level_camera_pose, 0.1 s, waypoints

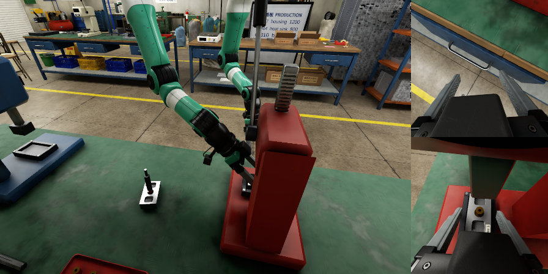R 169 441 418, 69 70 -16, -22 0 -98, 70. L 237 531 681, 18 88 -44, -92 0 -38, 80. Base. Camera 527, 0 57 82, 100 0 0
R542610355569570484478500402070 L559633420518588456408500462080 B500500500

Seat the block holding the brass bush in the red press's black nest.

R536605359569571485479500402070
